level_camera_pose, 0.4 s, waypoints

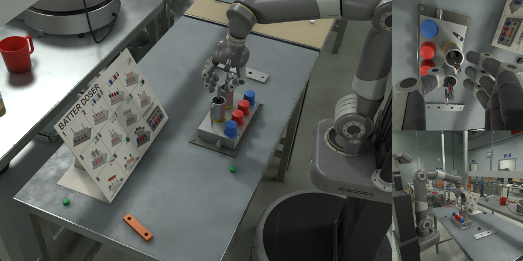R 113 1000 1274, -18 98 5, -95 -18 26, 26, tips 0 -26 176, 30 23 178, 0 24 178, -30 23 178. Base. Camera 2017, 2 69 72, 100 -3 0
R528750568482598505405482526026t500500500i500500500m500500500r500500500 B500500500

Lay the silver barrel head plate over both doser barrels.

R528747568483598505405482526026
